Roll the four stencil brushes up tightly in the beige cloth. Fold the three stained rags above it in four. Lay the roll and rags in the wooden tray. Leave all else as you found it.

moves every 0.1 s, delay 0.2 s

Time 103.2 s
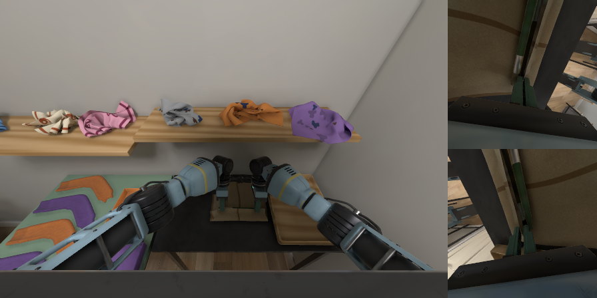C542 R537664328500591458501542591007e578602287 L500664329499590457499457410002e454590296 E500542

R500498501 L500497501
R500496502 L500496502
R500495503 L500495503
R500492504502500500500 L500492504502500500500
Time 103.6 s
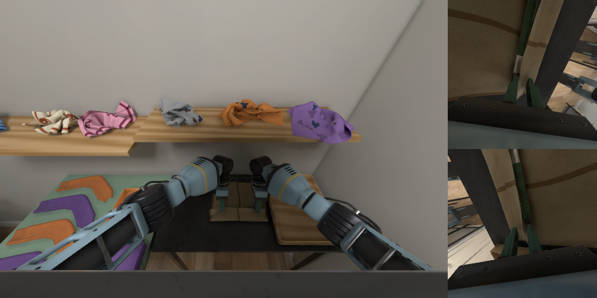C542 R537664328500591458501542591020e578602287 L500664329499590457499457410020e454590296 E500542

R500490505504500500500 L500490506505500500500
R500488507505500500500 L499488508506500500500
R500487509507500500500 L500487509507500500500
R500486512510500500500 L500486512510500500500
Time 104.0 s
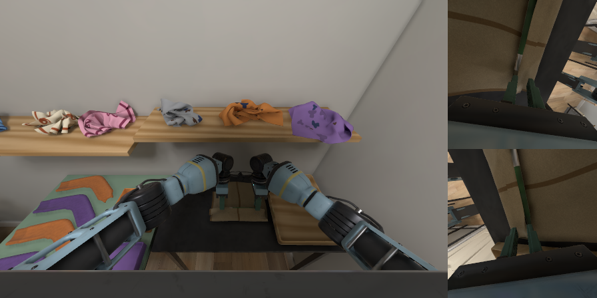C542 R537660330500592461501539592020e579601287 L500660331499592460499460408020e451590297 E500542

R500486514513500500500 L500486514513500500500
R500488513512500500500 L500489512511500500500
R500492509508500500500 L500492508508500500500
R500496505504500500500 L500496504
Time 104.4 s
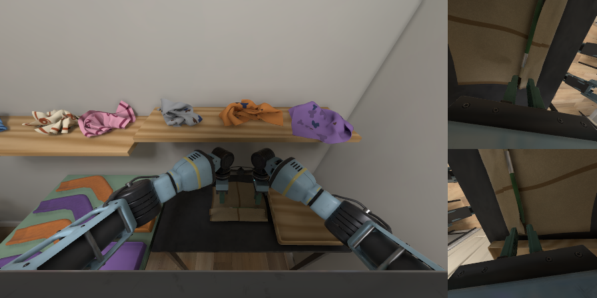C542 R537654335500597475501525597020e583600287 L500654336499597475499475403020e444589298 E500542

L500499502502500500500
hold
hold
hold
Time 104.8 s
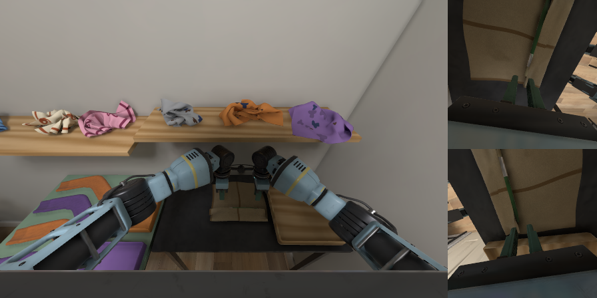C542 R537652338500598482501518598020e585599286 L500652339500598482499482402020e442588299 E500542

hold
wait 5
R500500500504500500540 L500499500503500500540
R500499499508500500540 L501499499507500500540e489500501
R499499498512500499540 L501499498512500501540
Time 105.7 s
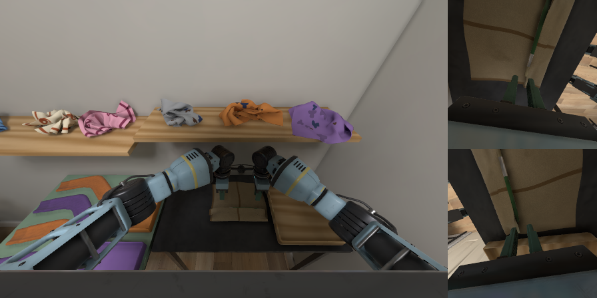C542 R537652338500598482501518598020e585599286 L500652339500598483499483402020e442588299 E500542

R498499498515500499540 L501499497515500501540
R498498497516500500540 L502499497516500500540
R499497497516500500540 L502498497516500500540
R498497498516500500500 L502497497517500500530
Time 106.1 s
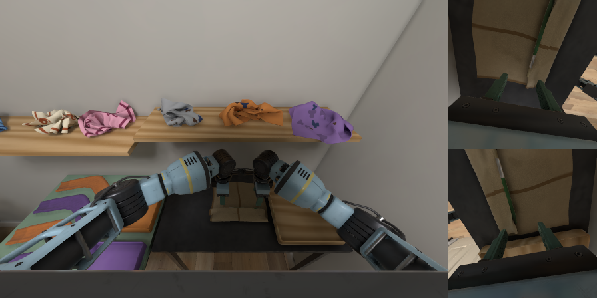C542 R537652337501600502501498600077e592603280 L501651338499600502499502400073e433590298 E500542

R498498498516500500500 L502497497517500500500
R498498497516500500500 L502497497516501500500
R498497497517500500500 L502497497516501500500
R498497498517500499500 L502497497516500500500
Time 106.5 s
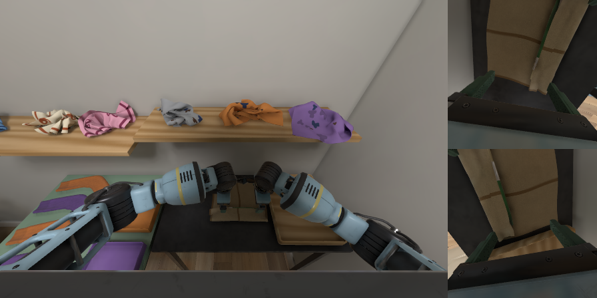C542 R536650336501597524501476597110e597605276 L502650336499597524499524403110e429592296 E500542

R499497498516500499500 L501497497516500500500
R499498498516500500500 L501497498517500500500
R500498498517500500500 L501498498517500500500
R500498498517499500500 L501499498516500500500
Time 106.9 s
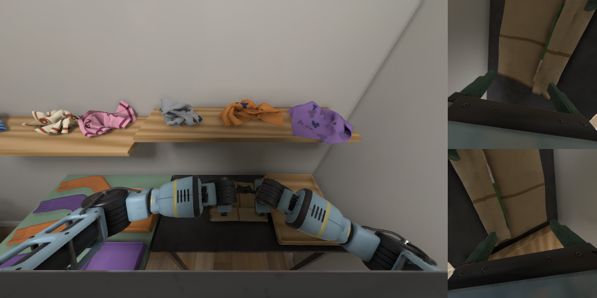C542 R535649335501588547501453588110e601607269 L502649335500588547499547412110e426594295 E500542

R500498498516499500500 L500498499516500501500
R500499498516500499500 L500498498517500501500
R500498498517500499500 L500498498517500500500e502505497
R500498498517500500500 L500498498516500500500
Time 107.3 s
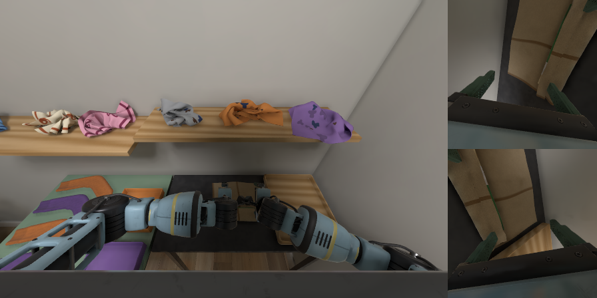C542 R535648334501574568501432574110e604610262 L503648334500574567499567426110e426597292 E500542

R501498498517500500500e503505487 L500497498517500500500
R501498498516500500500 L500498497517501500500
R500498497516500500500 L500498497516501500500
R500498497517500499500 L500497497516500500500
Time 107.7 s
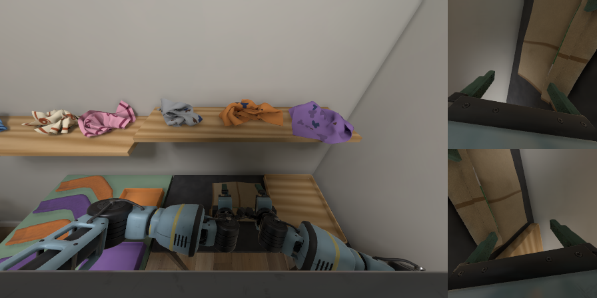C542 R535647333501554584501416554110e606612256 L503647333500554584500584446110e427600290 E500542

R500498497517500499500 L500497497517500500500
R500498497516500500500 L500498497517500501500
R500499497515500500500 L500499497515500501500e510505496
R500501497512500500500 L500501497511500500500
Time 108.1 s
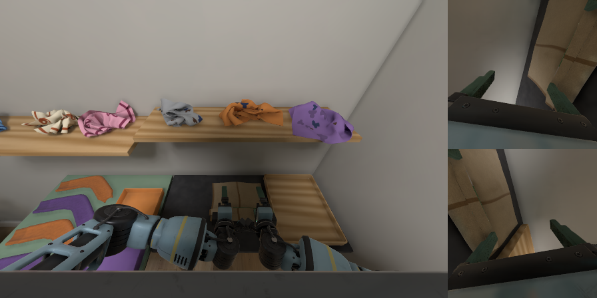C542 R535646332501532595500405532110e605615250 L503645332501532595500595468110e429603288 E500542

R499505497507499500500 L500504498507500500500
R500506499 L500507499
R501505500 L500506500
R500503500500501500500
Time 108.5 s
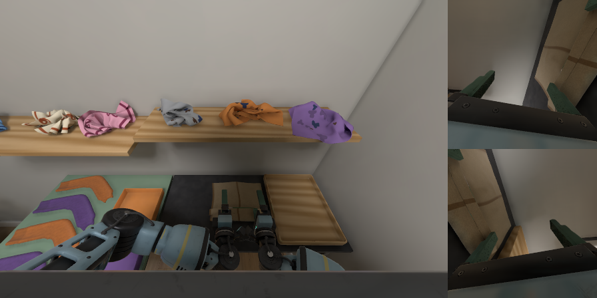C542 R535646330501515599501401515110e603617247 L503646331500515599500599485110e432605286 E500542

R500501500
hold
hold
hold
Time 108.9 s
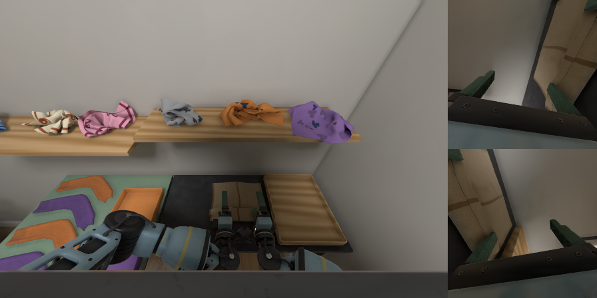C542 R535648330502514599501401514110e603617247 L503648331500514599499599486110e433606285 E500542

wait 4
L500501500
R500501500
L500502500
R500502500 L500502500
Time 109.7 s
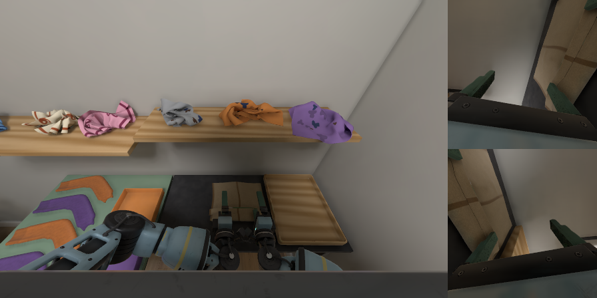C542 R535648330502514599501401514110e603617247 L503648331500514599499599486110e433606285 E500542

L500502500
R500501500
R500501500 L500502499
L500502500
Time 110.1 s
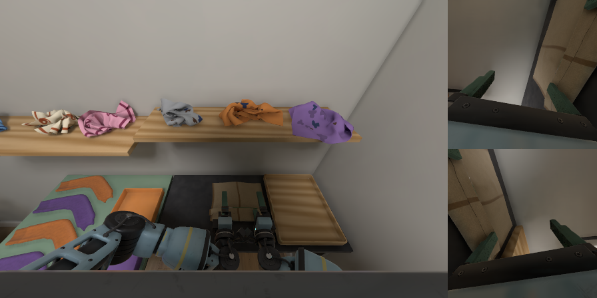C542 R535648330501514599501401514110e602618247 L503649331500514599499599486110e433606285 E500542

R500502502 L500502503
R500502505 L500501505
R500501506 L500502506
R500502506 L500502506
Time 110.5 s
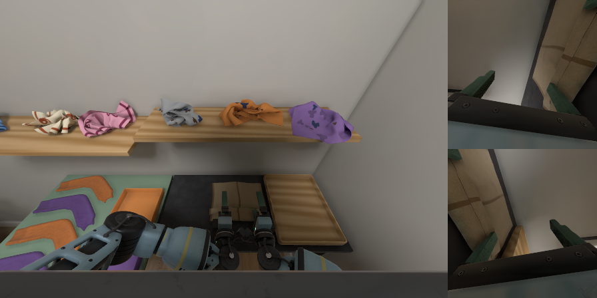C542 R535649331502514599501401514109e602618247 L503649332500514599499599486110e433607285 E500542

R500501506 L500502506
R500501506 L500502506
R500501506 L500502506
R500501506 L500501506
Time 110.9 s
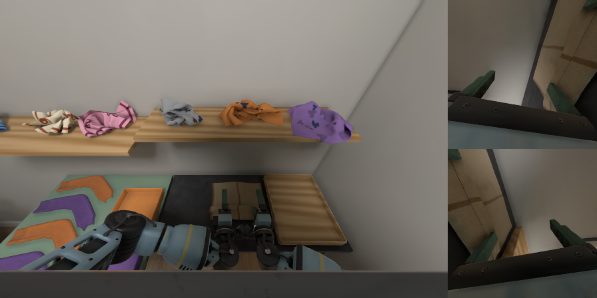C542 R535649334502514599501401514109e601618249 L503649335500514599500599486109e433606285 E500542

R500501506 L500501506
R500500506 L500501506
R500501506 L500501506
R500501506 L500501506
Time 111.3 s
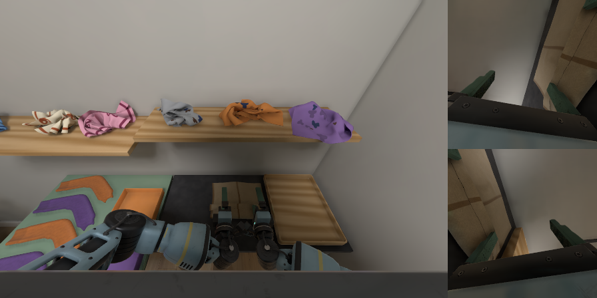C542 R535649336502514599501401514109e601618250 L503649337500514599500599486110e434606286 E500542

R500500506 L500501506
R500500506 L500501506
R500501506 L500501506
R500500506 L500502506
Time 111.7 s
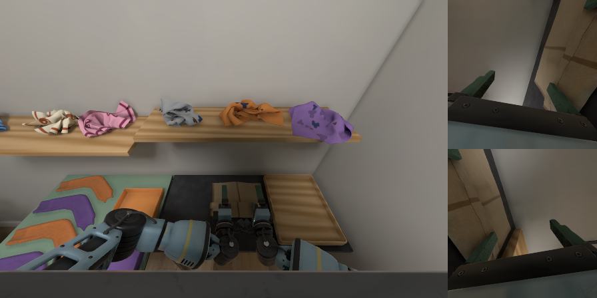C542 R535649339502514599500401514109e600617251 L503649339500514599500599486110e434605286 E500542

R500500506 L500502505
R500501506 L500501505
R500501506 L500501506
R500501506 L500502506
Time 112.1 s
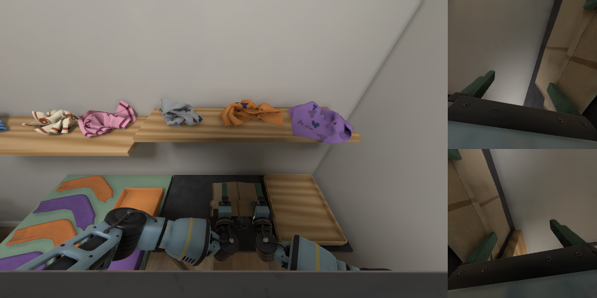C542 R535649341501514599500401514109e600617252 L503649342500514599499599486110e434605287 E500542

R500501506 L500502506
R500501506 L500501506
R500501506 L500501506
R500501506 L500502506
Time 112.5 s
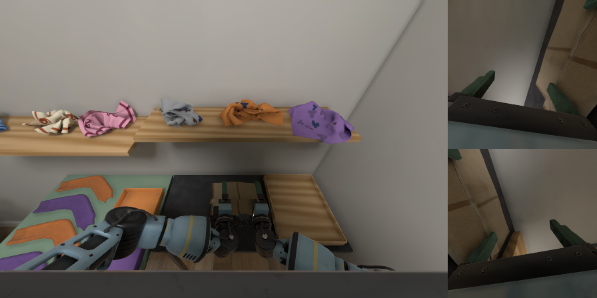C542 R535649344501514599500401514109e599617253 L503649344500514599499599486110e434604287 E500542

R500501506 L500502506
R500500505 L500501505
R500501505 L500501505
R500501506 L500501506
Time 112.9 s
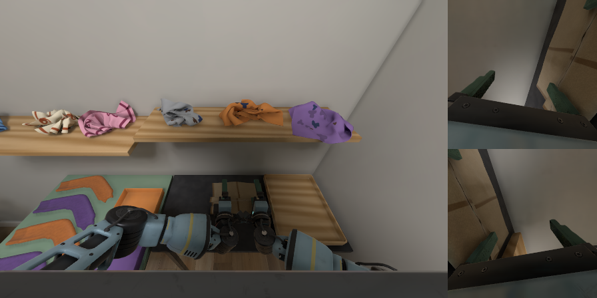C542 R535649346501514599500401514109e598617255 L503649347500514599499599486109e435604287 E500542

R500500506 L500501506
R500500506 L499502506
R500500507 L499502506
R501500507 L500501506
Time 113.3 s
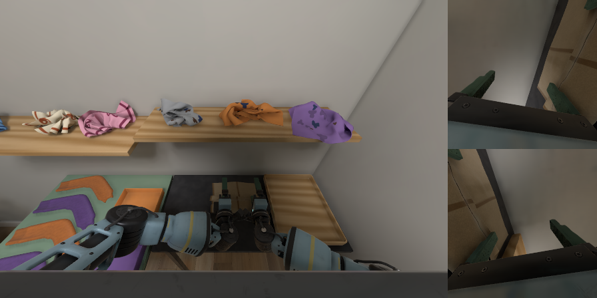C542 R535649349501514599500401514109e597617256 L503649349500514599499599486110e435603288 E500542

R501501506 L500501506
R500501505 L500501506
R500501505 L499501506
R500501506 L499502506
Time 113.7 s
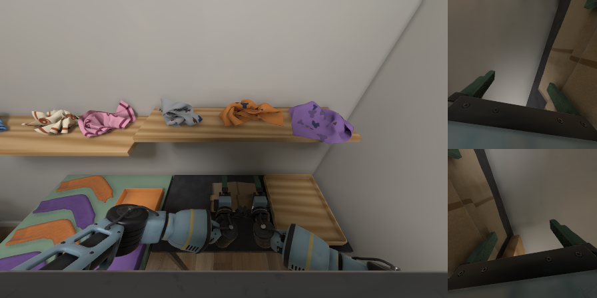C542 R535649351501514599500401514109e597617257 L503649352500514599499599486110e436603288 E500542

R500501506 L500502506
R500501505 L500502505
R500501503
hold
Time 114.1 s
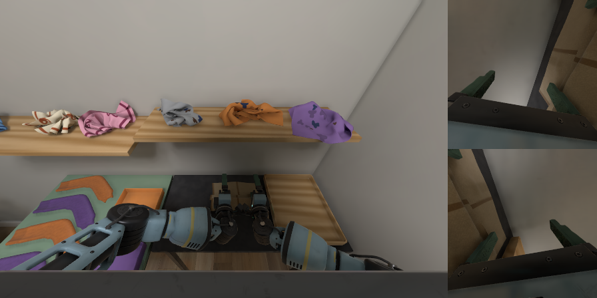C542 R535649354501514599500401514109e595617259 L503649355500514599500599486110e436603289 E500542

hold
hold
hold
hold
